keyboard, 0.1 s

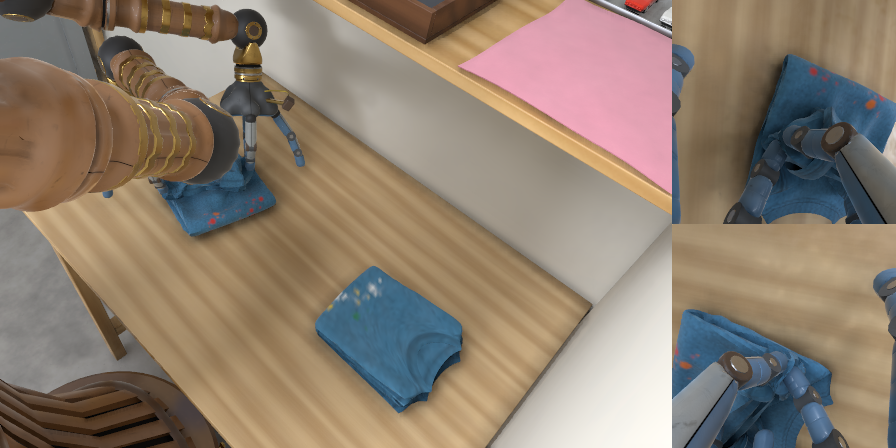R -302 902 802, 13 97 -19, -16 21 96, 1, tips 0 -9 179, 115 0 177, 0 12 178, -116 0 177. L -122 899 880, 3 87 -50, 17 -50 -85, 0, tips 0 13 179, 116 0 177, -1 -8 179, -116 0 177. Base. Camera 1756, 7 78 62, 100 -8 0

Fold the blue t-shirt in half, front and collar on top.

R> d1 r10 x1 L> r8 j1 x1
